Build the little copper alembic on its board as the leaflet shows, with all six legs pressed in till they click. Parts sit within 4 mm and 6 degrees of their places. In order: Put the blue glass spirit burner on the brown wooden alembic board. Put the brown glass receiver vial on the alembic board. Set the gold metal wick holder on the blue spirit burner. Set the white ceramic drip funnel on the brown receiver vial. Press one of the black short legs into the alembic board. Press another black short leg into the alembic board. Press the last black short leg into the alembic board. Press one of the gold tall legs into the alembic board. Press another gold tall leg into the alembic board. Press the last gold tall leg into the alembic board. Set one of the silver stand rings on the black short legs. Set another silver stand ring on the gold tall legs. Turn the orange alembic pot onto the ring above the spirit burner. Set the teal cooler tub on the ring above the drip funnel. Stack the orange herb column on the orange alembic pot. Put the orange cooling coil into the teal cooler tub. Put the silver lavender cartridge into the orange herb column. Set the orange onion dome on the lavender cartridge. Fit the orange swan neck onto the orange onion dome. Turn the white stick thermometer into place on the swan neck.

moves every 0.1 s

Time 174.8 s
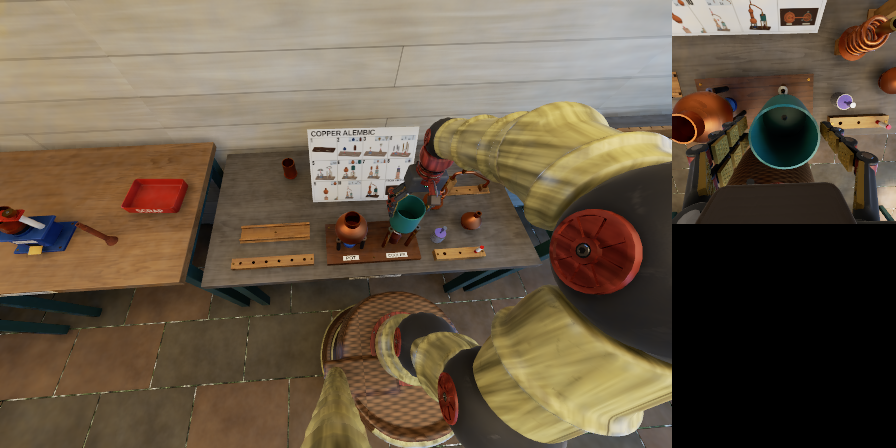C562 R559658344500600500600500506105e549530257

R498462501
R489462508
R475473518
R463485528
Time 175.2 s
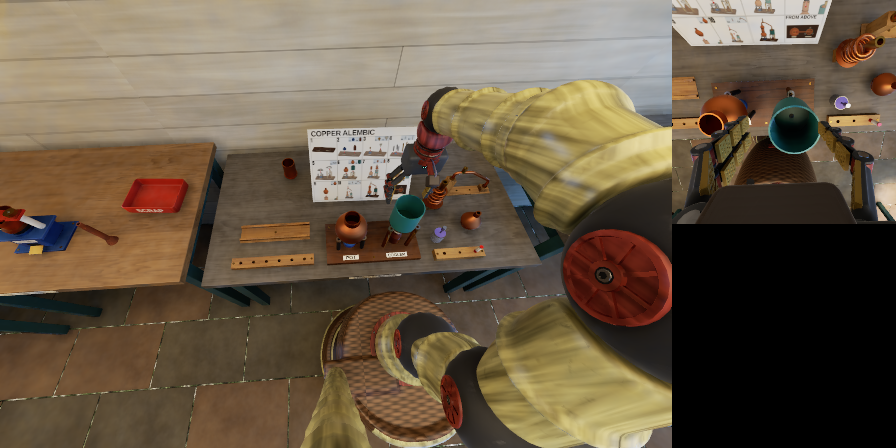C562 R552644350500600500600500506097e548529255

R456493534
R453496535
R452498535
R452498535
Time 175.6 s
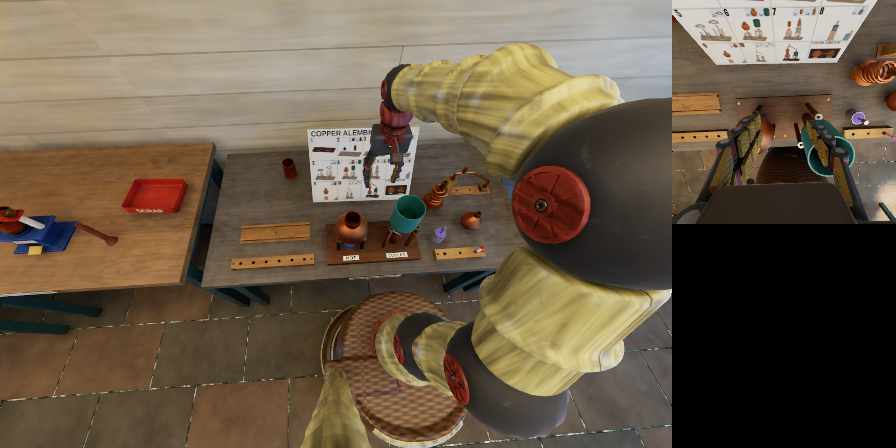C562 R534642364501600499600499506069e546530267

R452498535
R453497535
R453497536
R453497536
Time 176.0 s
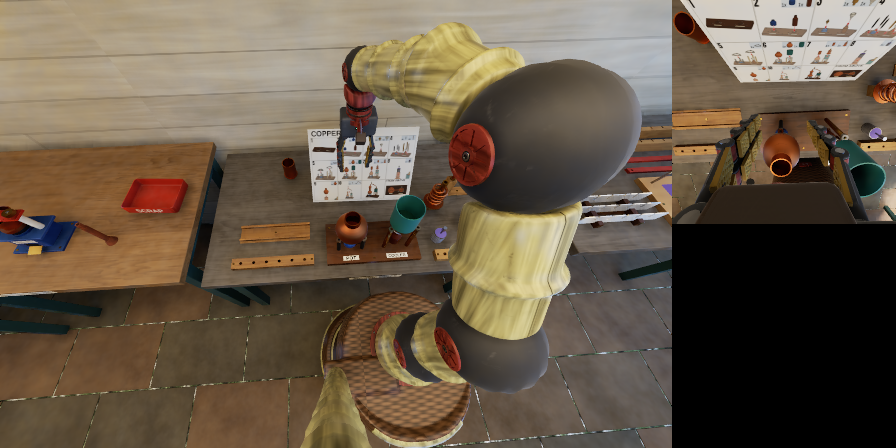C562 R515641379501600499600499506069e540534282

R453498536
R453498536
R453498535
R453497535
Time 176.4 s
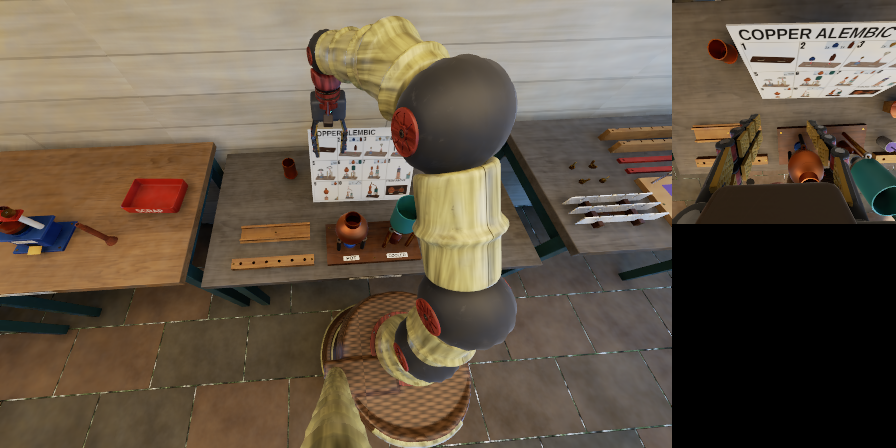C562 R498641392501600499600499506069e531540297

R453497535
R453498536
R453498536
R453501535
